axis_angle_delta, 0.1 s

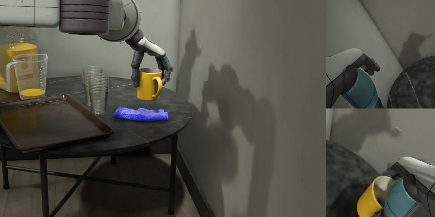R 967 -284 520, 0 -1 -100, 97 -26 0, 74, tips 21 9 154, 30 104 155, 6 103 155. L 790 100 855, 14 0 -99, -99 0 -14, 119, tips 21 14 152, 30 -130 154, 6 -130 154. Camera -138 -1476 1001, 66 67 -34, 72 -69 4

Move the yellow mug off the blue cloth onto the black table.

right position: 3.2 2.0 -0.1; rotation: 0.04 -0.05 1.00 10.5; gripper: 5.9; thumb: 0.1 1.9 -0.1; index: 0.0 -1.5 -0.1; middle: 0.0 -0.6 -0.1
left position: 0.0 0.0 0.0; rotation: -0.88 -0.04 -0.47 0.1
